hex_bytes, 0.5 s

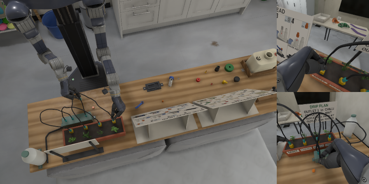R -368 1215 519, 60 78 -17, -27 0 -96, 0, tips 15 38 125, 16 53 126, 7 45 63, -10 43 56, -22 41 51. L -146 1241 397, -43 73 -53, -81 -5 58, 0, tips 15 -42 126, 16 -56 127, 7 -45 63, -10 -43 56, -22 -42 51. Base. Camera 2206, 1 91 42, 100 -1 0

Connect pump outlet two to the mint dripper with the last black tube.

7FE7FE7FB800800800FE980080080080080080080080080080080080080080080078D7ED871800800800FFF800800800800800800800800800800800800800800800800800800
